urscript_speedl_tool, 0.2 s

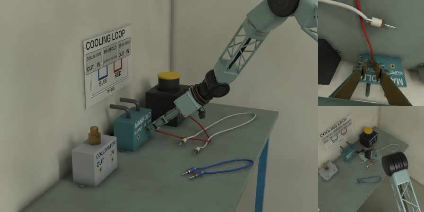R -9 716 1880, -71 64 30, -39 0 -92, 28. Base. Camera 787, 0 32 95, 100 -1 0

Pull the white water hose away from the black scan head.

speedl(in_tool([-0.002, 0.001, -0.009, 0.00, 0.00, 0.00]), a=5)
rq_move(215)
set_base([0.000, 0.000, 0.00])
